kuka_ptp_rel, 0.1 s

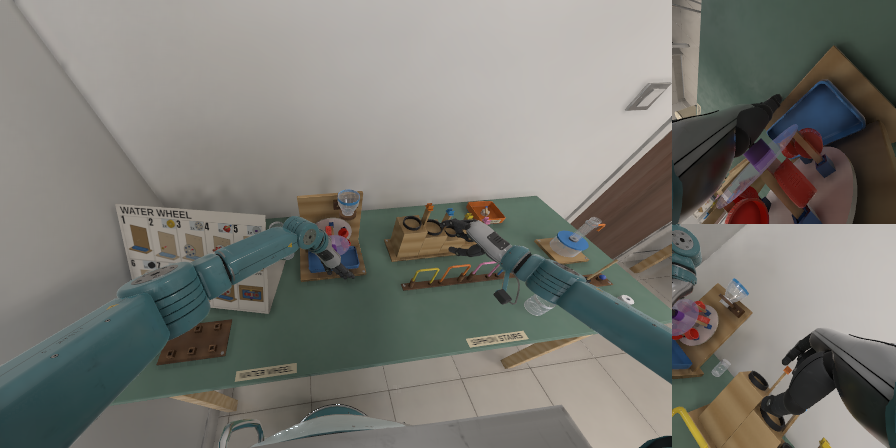R joints -9 60 -8 100 -8 14 62, 486 -355 983, 64 31 -71, 63 31 71, 38, tips 15 10 124, 15 83 125, 7 44 74. L joints 60 3 -79 52 -110 44 48, 576 -54 861, 78 -32 -54, 63 42 65, 30, tips 56 -104 74, 26 -144 97, 4 -153 102. Torso joints 388. Base. Head -6 46. Camera 122 -8 1446, 69 -7 -72, -10 -99 0

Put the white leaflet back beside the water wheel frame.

R: PTP_REL {A1 0.24, A2 0.00, A3 -0.22, A4 -0.13, A5 -0.02, A6 0.00, A7 0.05}
L: PTP_REL {A1 0.27, A2 -0.62, A3 0.36, A4 -1.61, A5 0.94, A6 0.08, A7 -1.47}
L: GRIP(29.7)
SET_base({forward -0.4, left 0.2, turn_left 0.00})
